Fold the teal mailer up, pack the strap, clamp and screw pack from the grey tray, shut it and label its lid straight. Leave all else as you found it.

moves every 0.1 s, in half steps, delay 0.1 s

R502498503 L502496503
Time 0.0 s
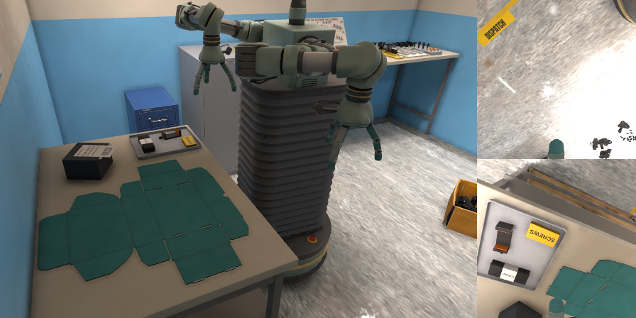C530 R480594551500600500534500406142t500418647i571541647m429541647e452543616 L576602444500600500466500594142t500582647i571459647m429459647e513550474

B500502500
B501508501
L501498502 B503517502
B505527504
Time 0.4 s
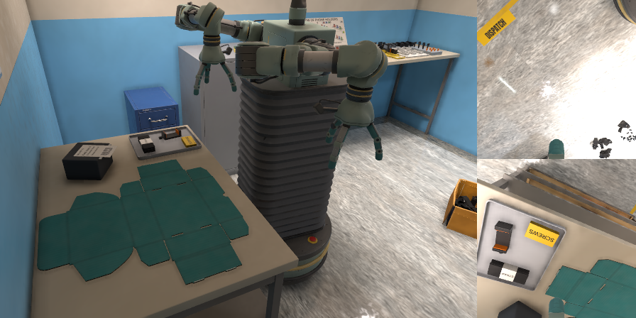C530 R480594551500600500534500406142t500418647i571541647m429541647e453543614 L576602444500600500466500594142t500582647i571459647m429459647e514550473

B507535505
B508543506
R502498496 B509550506
B509556507
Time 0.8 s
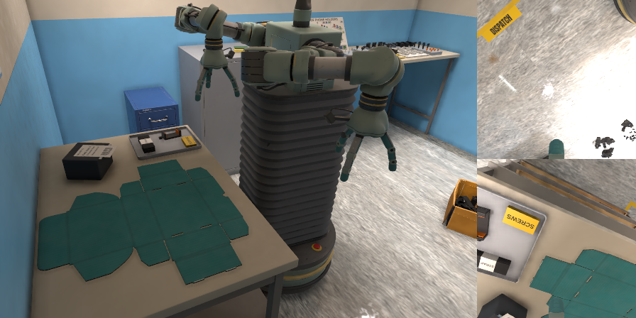C530 R483594534500600500535500406142t500418647i571541647m429541647e454543600 L580602428500600500465500594142t500582647i571459647m429459647e517550460

B510560508
B511564509
B512566509
B512568509
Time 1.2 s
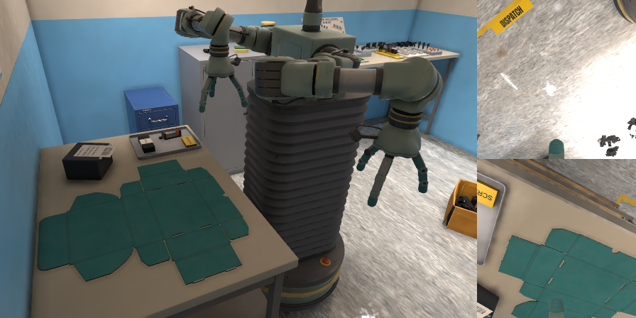C530 R489594508500600500537500407142t500418647i571541647m429541647e459543574 L589602405500600500463500593142t500582647i571459647m429459647e525550435

B511568509
B511567509
B511564509
B511560508
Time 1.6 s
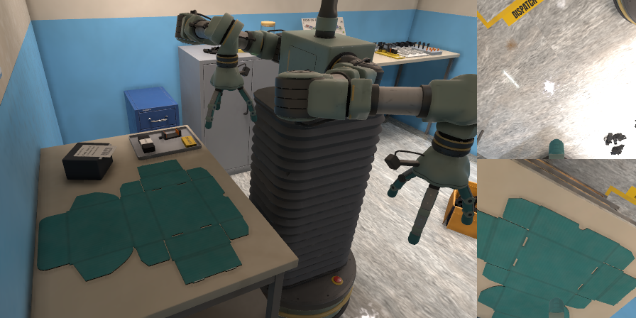C530 R495594482500600500539500408142t500418647i571541647m429541647e464543545 L597603381500600500461500592142t500582647i571459647m429459647e533550408

B510556507
B509550506
B507543506
B506534505
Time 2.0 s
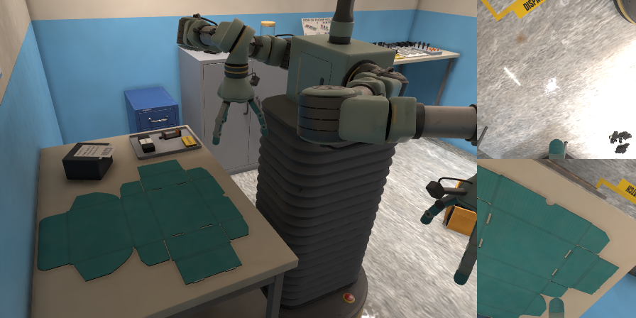C530 R502594456500600500541500409142t500418647i571541647m429541647e469543521 L606603357500600500459500591142t500582647i571459647m429459647e541550385

B505526504
B503517502
B501509501
hold
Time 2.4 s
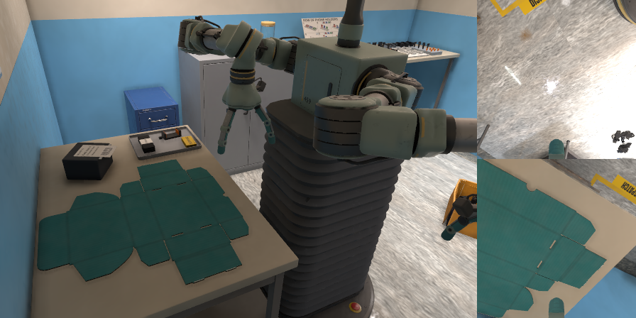C530 R505594446500600500542500409142t500418647i571541647m429541647e472543509 L610603348500600500458500591142t500582647i571459647m429459647e545550373

hold
hold
hold
hold
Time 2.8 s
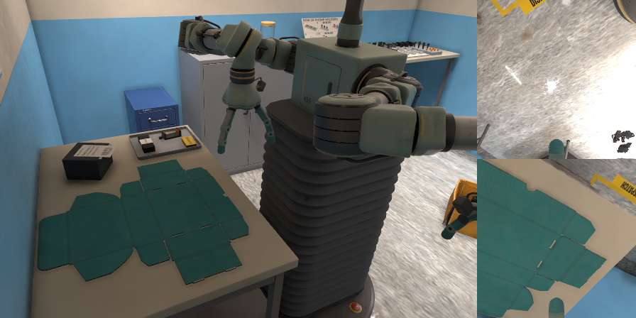C530 R505594447500600500542500409142t500418647i571541647m429541647e472543508 L610602349500600500458500591142t500582647i571459647m429459647e546550372

R503500501 L503502501
R502512503e500516500 L502512503e497516502
R501530506e500534500 L500528504e497534502
R500548504e500552500 L500544504e497550502
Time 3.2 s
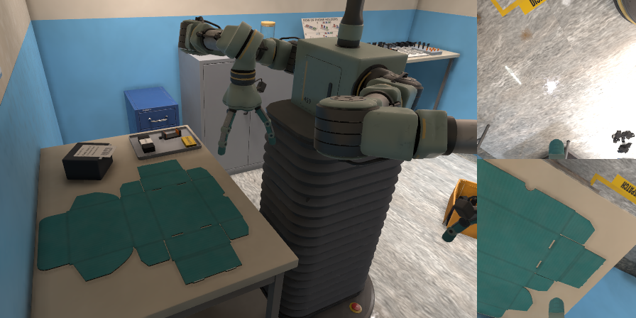C530 R506595446500600500542500409142t500418647i571541647m429541647e472543507 L611604348500600500458500591142t500582647i571459647m429459647e546551372

R499552503e500558500 L499550503e497556502
R501546502e502550499 L501544502e497550502
R501530502e500536500 L501530502
R502512503 L502512503
